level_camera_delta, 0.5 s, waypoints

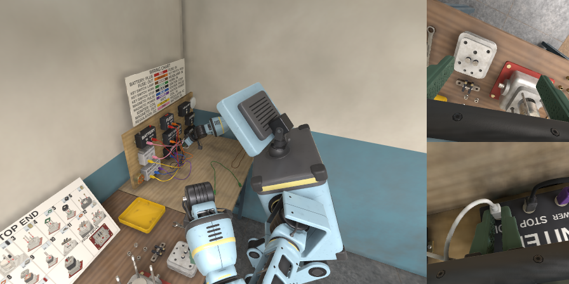R -192 818 1280, -66 71 25, -37 -2 -93, 11. L -24 641 425, 0 100 0, -19 0 -98, 110. Base. Camera 870, 2 52 85, 100 -4 0

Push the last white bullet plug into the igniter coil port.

R501499500500500500489 L498500501500500500500 B500500500
